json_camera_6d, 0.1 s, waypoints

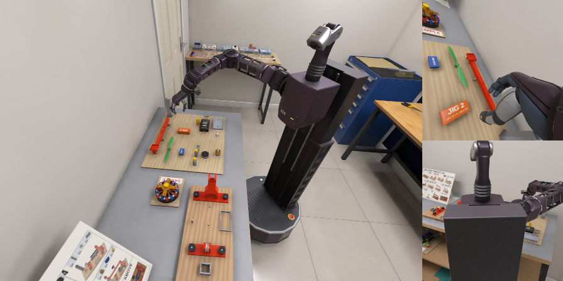R -179 -167 1097, -4 74 67, -90 26 -35, 40, tips 13 13 104, 20 65 106, 5 65 106, -8 33 55, -18 33 50. Base. Camera 1614, 4 -75 -66
{"arm": {"position": [-0.179, -0.167, 1.097], "rotation": [0.434, 0.622, -0.652, -0.900, 0.263, -0.348], "gripper": 0.040, "thumb": [0.013, 0.013, 0.104], "index": [0.020, 0.065, 0.106], "middle": [0.005, 0.065, 0.106], "ring": [-0.008, 0.033, 0.055], "little": [-0.018, 0.033, 0.050]}, "base": [0.000, 0.000, 0.000]}

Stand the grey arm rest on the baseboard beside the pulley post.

{"arm": {"position": [-0.229, -0.236, 1.156], "rotation": [0.140, 0.671, -0.729, -0.989, 0.061, -0.133], "gripper": 0.039, "thumb": [0.013, 0.013, 0.104], "index": [0.020, 0.066, 0.105], "middle": [0.005, 0.065, 0.106], "ring": [-0.008, 0.034, 0.056], "little": [-0.018, 0.032, 0.049]}, "base": [0.000, 0.000, 0.000]}
